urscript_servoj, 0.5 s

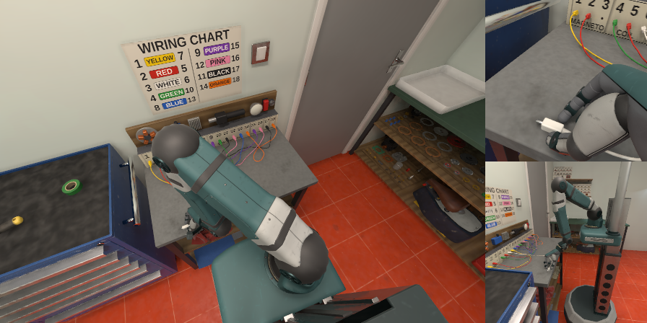R joints -40 55 142 -63 46, 345 282 14, -4 53 -85, 100 8 0, 7, tips 16 31 124, 15 63 125, 7 43 75. Torso joints 705. Base. Camera 11 150 828, 57 -19 -80, -32 -95 0
servoj([-0.6931, 0.9514, 2.4707, -1.1040, 0.8078])
rq_move(236)
set_thumb([0.016, 0.031, 0.124])
set_index([0.015, 0.063, 0.125])
set_middle([0.007, 0.043, 0.075])
set_torso([0.705])
set_base([0.000, 0.000, 0.0000])

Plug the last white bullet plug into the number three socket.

servoj([-0.6946, 0.9604, 2.4661, -1.1063, 0.8088])
rq_move(255)
set_thumb([0.016, 0.045, 0.120])
set_index([0.018, 0.048, 0.120])
set_middle([0.007, 0.043, 0.071])
set_base([0.000, 0.000, -0.0001])
